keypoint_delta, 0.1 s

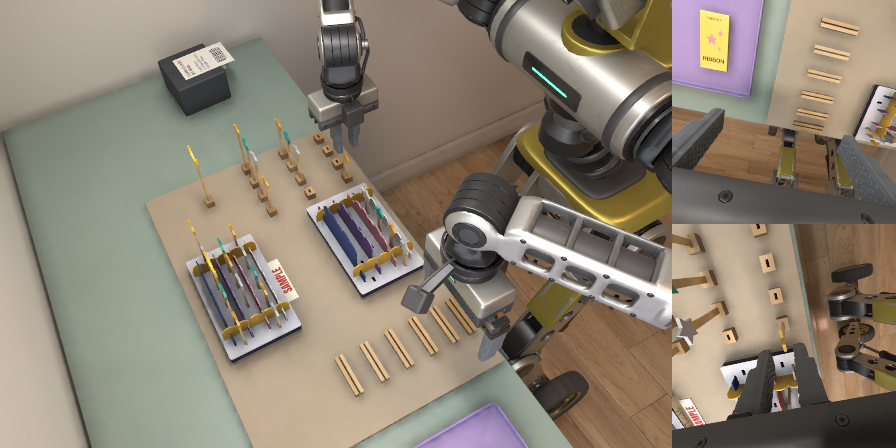R -28 806 782, 0 100 -1, 89 0 46, 20. L 116 699 374, 0 100 0, -46 0 89, 110. Base. Camera 920, -4 80 60, 100 6 0

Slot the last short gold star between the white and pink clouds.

R499509502501499500501499500 L500500500 B500500500
